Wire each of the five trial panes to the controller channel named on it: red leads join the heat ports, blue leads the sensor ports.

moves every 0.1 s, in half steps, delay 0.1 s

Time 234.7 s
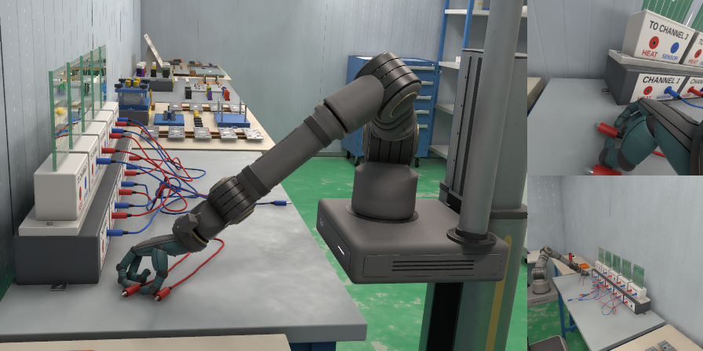C515 R451612469471584454415500553011t514523591i514556592m505537562e549527494

Ri501495500
Ri501495500
Rt500502500i501495500
Rt500497500i500499500
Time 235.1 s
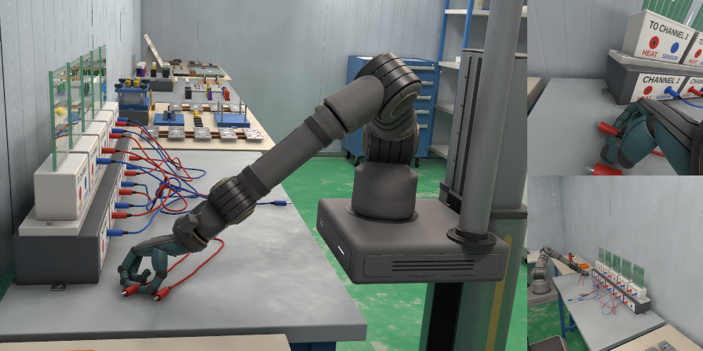C515 R451612469471584454415500553004t515527591i515550592m505537562e549527494

Rt500501498i500497497
Rt501506497i501494496m500500497
Rt501510496i502492495
Rt501505498i501496498
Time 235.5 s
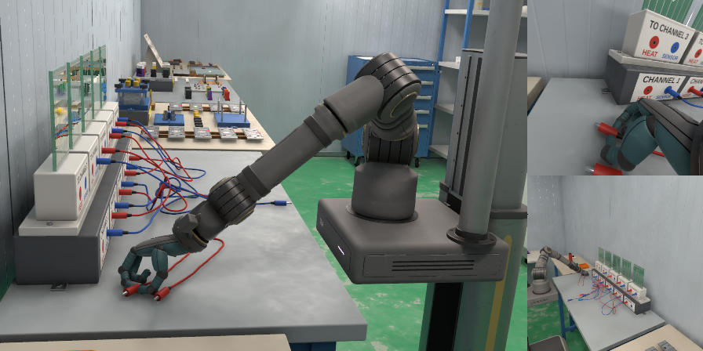C515 R451612469471584454415500553002t515527590i516548591m505537561e549527494

Rt500503499i500497499m500500497
hold
Rm500500497
Rm500500497
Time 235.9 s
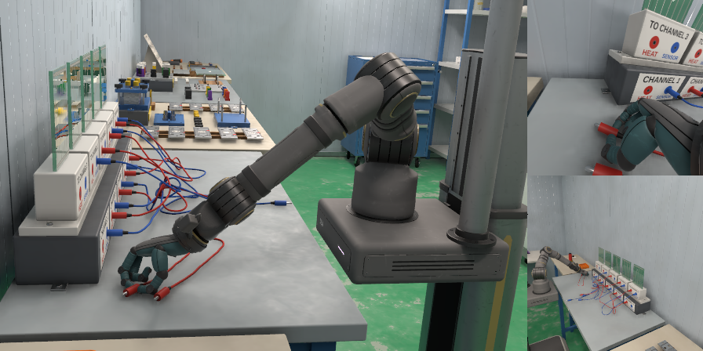C515 R451612469471584454415500553003t515527590i515548591m506537557e549527494

hold
hold
R505490503500502500500t501506498i501494498m500501498
R515478507500508500500t501507497i501493497
R526456520500520500500t501508497
